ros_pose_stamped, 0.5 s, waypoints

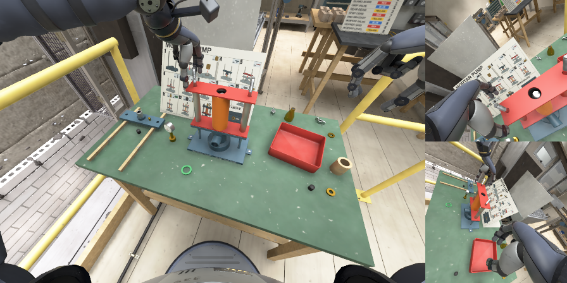R 376 -293 1090, 0 1 -100, 83 56 0, 37, tips 15 21 124, 23 73 125, 6 73 126, -10 40 66, -22 39 60. L 561 59 1034, 1 0 -100, -95 31 -1, 70, tips 15 -4 125, 24 -89 126, 6 -89 125, -10 -40 63, -21 -39 58. Base. Camera 127 0 1262, 64 0 -77, 0 -100 0
right_pose: {position: {x: 0.3761, y: -0.2928, z: 1.0901}, orientation: {x: -0.467, y: -0.884, z: -0.003, w: 0.001}}
right_gripper: {position: 0.0372}
right_thumb: {thumb_x: 0.0149, thumb_y: 0.0206, thumb_z: 0.1244}
right_index: {index_x: 0.0233, index_y: 0.0730, index_z: 0.1252}
right_middle: {middle_x: 0.0060, middle_y: 0.0726, middle_z: 0.1255}
right_ring: {ring_x: -0.0102, ring_y: 0.0401, ring_z: 0.0657}
right_little: {little_x: -0.0216, little_y: 0.0390, little_z: 0.0599}
left_pose: {position: {x: 0.5606, y: 0.0590, z: 1.0342}, orientation: {x: -0.587, y: 0.810, z: -0.002, w: 0.003}}
left_gripper: {position: 0.0697}
left_thumb: {thumb_x: 0.0151, thumb_y: -0.0040, thumb_z: 0.1245}
left_index: {index_x: 0.0239, index_y: -0.0888, index_z: 0.1258}
left_middle: {middle_x: 0.0065, middle_y: -0.0887, middle_z: 0.1254}
left_ring: {ring_x: -0.0097, ring_y: -0.0401, ring_z: 0.0628}
left_little: {little_x: -0.0211, little_y: -0.0393, little_z: 0.0582}
base: {forward: 0.0000, left: 0.0000, turn_left: 0.000}

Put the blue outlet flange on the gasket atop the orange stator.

right_pose: {position: {x: 0.3763, y: -0.2927, z: 1.0901}, orientation: {x: -0.467, y: -0.884, z: -0.003, w: 0.001}}
right_gripper: {position: 0.0369}
right_thumb: {thumb_x: 0.0152, thumb_y: 0.0210, thumb_z: 0.1244}
right_ring: {ring_x: -0.0102, ring_y: 0.0400, ring_z: 0.0657}
right_little: {little_x: -0.0214, little_y: 0.0391, little_z: 0.0600}
left_pose: {position: {x: 0.6237, y: 0.2211, z: 0.9323}, orientation: {x: -0.587, y: 0.810, z: -0.002, w: 0.002}}
left_gripper: {position: 0.0702}
left_thumb: {thumb_x: 0.0151, thumb_y: -0.0036, thumb_z: 0.1245}
left_index: {index_x: 0.0239, index_y: -0.0883, index_z: 0.1258}
left_middle: {middle_x: 0.0064, middle_y: -0.0882, middle_z: 0.1255}
left_ring: {ring_x: -0.0097, ring_y: -0.0401, ring_z: 0.0654}
left_little: {little_x: -0.0213, little_y: -0.0396, little_z: 0.0591}
base: {forward: 0.0002, left: 0.0000, turn_left: 0.000}
